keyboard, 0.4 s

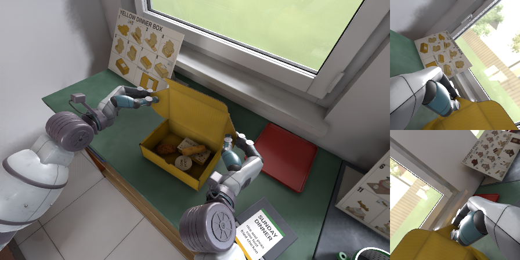R 130 409 321, -14 15 98, 99 12 12, 0, tips 21 50 153, 30 68 154, 6 70 155. L -117 402 476, 95 14 27, 28 -11 -95, 0, tips 21 -49 152, 30 -67 156, 6 -72 153. Base. Camera 1347, 4 76 65, 100 -6 0

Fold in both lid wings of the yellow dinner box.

R> a40 f8 s4 i2 e13 l4 L> d12 f8 s37 i5 q13 l1
